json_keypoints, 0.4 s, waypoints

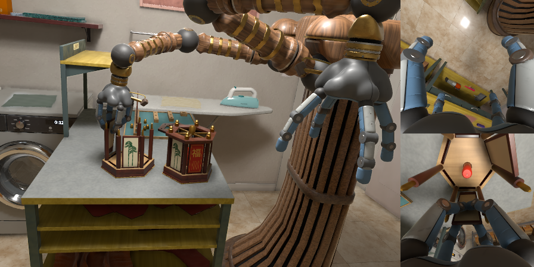R 784 117 145, 14 -5 -99, 86 50 10, 4, tips 0 -11 176, 10 -2 176, -2 13 177, -12 4 177. L 201 656 340, 0 0 -100, 0 -100 0, 195, tips 0 110 179, 110 0 179, 0 -110 179, -110 0 179. Base. Camera 511 1218 544, -6 -94 -33, -99 2 10
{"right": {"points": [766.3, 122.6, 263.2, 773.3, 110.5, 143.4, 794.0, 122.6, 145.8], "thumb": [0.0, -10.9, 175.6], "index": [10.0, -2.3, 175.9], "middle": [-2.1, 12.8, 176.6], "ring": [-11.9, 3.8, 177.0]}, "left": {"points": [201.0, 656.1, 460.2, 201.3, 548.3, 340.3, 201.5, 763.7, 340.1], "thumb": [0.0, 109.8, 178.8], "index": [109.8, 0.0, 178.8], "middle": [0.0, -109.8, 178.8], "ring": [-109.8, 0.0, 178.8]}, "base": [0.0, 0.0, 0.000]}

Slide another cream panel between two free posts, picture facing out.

{"right": {"points": [767.6, 122.6, 259.6, 767.6, 112.9, 139.5, 785.4, 121.9, 140.5], "thumb": [0.0, 10.5, 160.2], "index": [-22.7, 0.4, 149.5], "middle": [-0.9, -21.3, 150.6], "ring": [23.1, -0.5, 150.1]}, "left": {"points": [201.3, 656.2, 459.8, 201.6, 548.3, 339.9, 201.8, 763.7, 339.6]}, "base": [0.3, 0.0, 0.000]}
